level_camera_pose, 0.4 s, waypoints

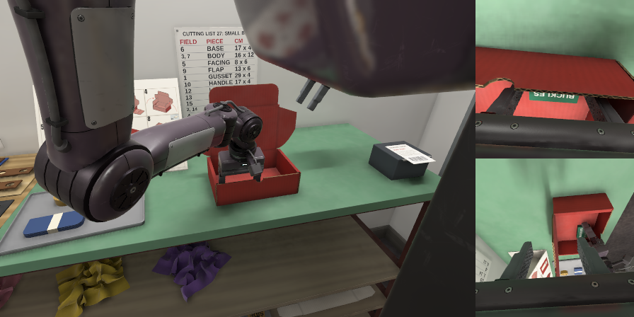R 204 219 747, -49 86 -12, 25 0 -97, 62. L 3 415 589, -5 98 20, -97 0 -25, 84. Base. Camera 434, 0 48 88, 100 0 0
R551555437451586488525500403062 L501604397495598520403500475084 B500500500

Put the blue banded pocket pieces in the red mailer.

L499584395498598521400500492084
